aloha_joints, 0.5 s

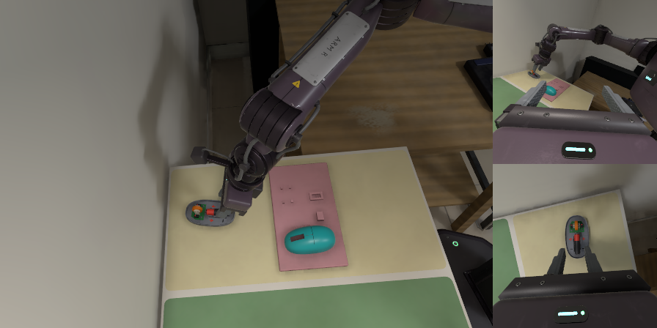R joints 96 32 -110 70 -63 -9 -34, 674 -241 70, 37 -12 -92, -30 -95 0, 36. L joints -37 58 34 137 -41 40 -113, 350 132 258, 21 -97 -7, -95 -22 20, 110. Torso joints 679. Camera 667 124 767, -7 -54 -84, -97 23 -6
[-0.652, 1.006, 0.589, 2.399, -0.709, 0.698, -1.967, 1.00, 1.672, 0.552, -1.913, 1.222, -1.100, -0.159, -0.585, 0.33, 0.679]

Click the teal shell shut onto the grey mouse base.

[-0.651, 1.008, 0.584, 2.397, -0.707, 0.697, -1.969, 1.00, 1.702, 0.676, -1.918, 1.778, -1.140, -0.462, -0.293, 0.71, 0.680]
